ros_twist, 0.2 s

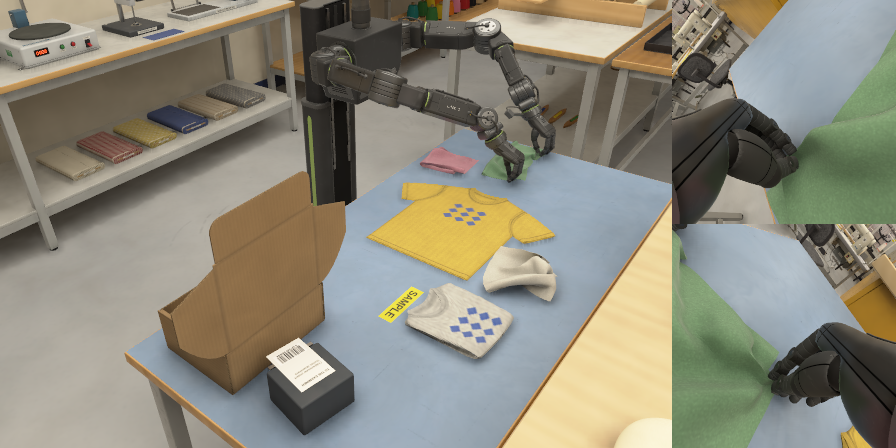R 678 -78 13, 2 -2 -100, 96 29 1, 0, tips 11 38 105, 19 46 107, 2 39 106, -10 39 102, -23 40 91. L 678 128 12, 1 0 -100, -100 8 -1, 0, tips 13 -35 103, 18 -48 105, 4 -48 105, -10 -43 102, -24 -45 92. Base. Camera 1309 -1591 882, -56 63 -55, 76 64 -4

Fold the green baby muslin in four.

right_twist: {linear: {x: 0.000, y: 0.000, z: 0.000}, angular: {x: 0.00, y: 0.00, z: 0.00}}
right_gripper: {position: 0.000}
right_thumb: {thumb_x: 0.000, thumb_y: 0.000, thumb_z: 0.000}
right_index: {index_x: 0.000, index_y: 0.000, index_z: 0.000}
right_middle: {middle_x: 0.000, middle_y: 0.000, middle_z: 0.000}
right_ring: {ring_x: 0.000, ring_y: 0.000, ring_z: 0.000}
right_little: {little_x: 0.000, little_y: 0.000, little_z: 0.000}
left_twist: {linear: {x: 0.000, y: 0.000, z: 0.000}, angular: {x: 0.00, y: 0.00, z: 0.00}}
left_gripper: {position: 0.000}
left_thumb: {thumb_x: 0.000, thumb_y: 0.000, thumb_z: 0.000}
left_index: {index_x: 0.000, index_y: 0.000, index_z: 0.000}
left_middle: {middle_x: 0.000, middle_y: 0.000, middle_z: 0.000}
left_ring: {ring_x: 0.000, ring_y: 0.000, ring_z: 0.000}
left_little: {little_x: 0.000, little_y: 0.000, little_z: 0.000}
cmd_vel: {linear: {x: 0.000, y: 0.000}, angular: {z: 0.00}}
